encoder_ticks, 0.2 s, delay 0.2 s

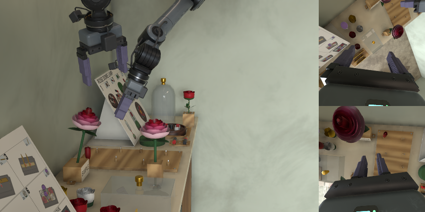R joints 42 59 -92 115 -22 -46 -85, 388 -225 197, 43 12 -90, 26 -97 0, 29. L joints 75 47 -88 127 -70 -9 -60, 351 106 382, 0 -32 -95, -72 -66 23, 94. Torso joints 685. Base. Camera 65 1270 565, 12 -97 -22, -99 -13 0
2530,2724,1004,3351,1800,1527,1083,29,2904,2587,1047,3496,1248,1943,1365,94,685,0,0,2048

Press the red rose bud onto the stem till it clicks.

2552,2649,1005,3134,1824,1654,1057,29,2902,2587,1046,3495,1250,1942,1363,94,686,0,0,2048
